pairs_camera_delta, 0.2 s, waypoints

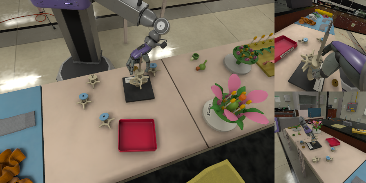R 8 -105 788, 2 81 58, -98 12 -13, 64, tips 15 8 122, 24 87 123, 6 86 123, -8 31 78, -18 32 70. Base. Camera 1551, 6 -51 -86

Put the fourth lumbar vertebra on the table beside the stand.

position x=+1 y=+7 z=+1 rotation rx=-0.4 ry=-0.1 rz=-0.5 grip=+1 thumb thumb_x=+0 thumb_y=+0 thumb_z=+0 index index_x=+0 index_y=+0 index_z=+0 middle middle_x=+0 middle_y=+0 middle_z=+0 ring ring_x=+0 ring_y=+0 ring_z=+0 little little_x=+0 little_y=+1 little_z=+0 | base forward=+1 left=+0 turn_left=+0.0
